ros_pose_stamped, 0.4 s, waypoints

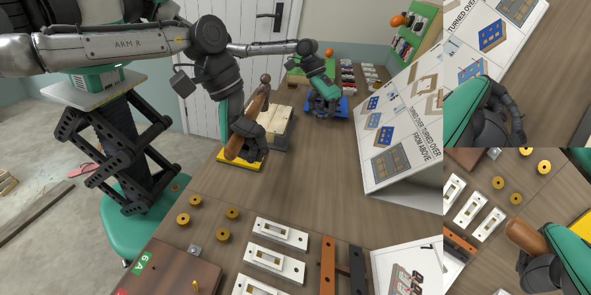R 618 -198 937, 90 4 -43, -43 -3 -90, 0, tips 19 65 97, 20 42 63, 6 42 64, -11 38 61, -21 34 59. L 702 179 825, 0 1 -100, -87 49 0, 0, tips 18 -40 106, 19 -51 107, 7 -43 69, -10 -41 61, -22 -40 55. Base. Camera 645 -493 1185, -31 72 -62, 92 38 -2
right_pose: {position: {x: 0.6179, y: -0.1978, z: 0.9373}, orientation: {x: -0.614, y: 0.582, z: -0.372, w: 0.382}}
right_gripper: {position: 0.0000}
right_thumb: {thumb_x: 0.0189, thumb_y: 0.0651, thumb_z: 0.0975}
right_index: {index_x: 0.0201, index_y: 0.0424, index_z: 0.0631}
right_middle: {middle_x: 0.0057, middle_y: 0.0418, middle_z: 0.0637}
right_ring: {ring_x: -0.0114, ring_y: 0.0378, ring_z: 0.0614}
right_little: {little_x: -0.0209, little_y: 0.0338, little_z: 0.0589}
left_pose: {position: {x: 0.7016, y: 0.1789, z: 0.8245}, orientation: {x: -0.506, y: 0.862, z: 0.003, w: 0.000}}
left_gripper: {position: 0.0000}
left_thumb: {thumb_x: 0.0176, thumb_y: -0.0397, thumb_z: 0.1060}
left_index: {index_x: 0.0193, index_y: -0.0510, index_z: 0.1074}
left_middle: {middle_x: 0.0068, middle_y: -0.0432, middle_z: 0.0686}
left_ring: {ring_x: -0.0100, ring_y: -0.0414, ring_z: 0.0609}
left_little: {little_x: -0.0215, little_y: -0.0404, little_z: 0.0551}
base: {forward: 0.0000, left: 0.0000, turn_left: 0.000}

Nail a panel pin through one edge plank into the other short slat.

right_pose: {position: {x: 0.6170, y: -0.1974, z: 0.9385}, orientation: {x: -0.611, y: 0.588, z: -0.362, w: 0.387}}
right_thumb: {thumb_x: 0.0252, thumb_y: 0.0807, thumb_z: 0.0726}
right_index: {index_x: 0.0194, index_y: 0.0412, index_z: 0.0614}
right_middle: {middle_x: 0.0063, middle_y: 0.0422, middle_z: 0.0624}
right_ring: {ring_x: -0.0123, ring_y: 0.0394, ring_z: 0.0571}
right_little: {little_x: -0.0197, little_y: 0.0348, little_z: 0.0523}
left_pose: {position: {x: 0.6885, y: 0.1884, z: 0.8651}, orientation: {x: -0.567, y: 0.824, z: -0.001, w: 0.000}}
left_thumb: {thumb_x: 0.0178, thumb_y: -0.0418, thumb_z: 0.1048}
left_index: {index_x: 0.0194, index_y: -0.0488, index_z: 0.1060}
left_middle: {middle_x: 0.0067, middle_y: -0.0431, middle_z: 0.0690}
left_ring: {ring_x: -0.0097, ring_y: -0.0407, ring_z: 0.0616}
left_little: {little_x: -0.0212, little_y: -0.0404, little_z: 0.0549}
base: {forward: 0.0001, left: 0.0000, turn_left: 0.000}
